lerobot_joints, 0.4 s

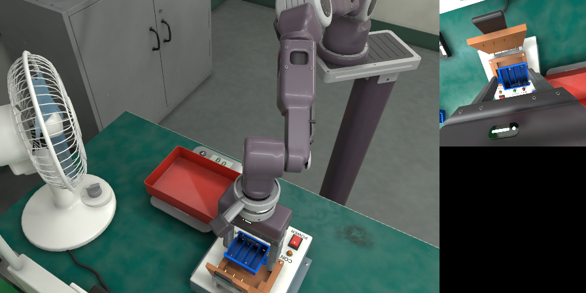R joints -41 67 30 62 -33 58 27, 469 411 105, 0 0 -100, 71 -71 0, 78. Camera 606 735 741, -17 -68 -72, -97 24 0
{"j1.pos": -40.8, "j2.pos": 67.4, "j3.pos": 30.4, "j4.pos": 61.8, "j5.pos": -33.3, "j6.pos": 58.3, "j7.pos": 27.2, "grip.pos": 71}

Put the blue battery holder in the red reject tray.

{"j1.pos": -29.6, "j2.pos": 58.6, "j3.pos": 29.7, "j4.pos": 80.8, "j5.pos": -33.7, "j6.pos": 49.5, "j7.pos": 24.4, "grip.pos": 66}
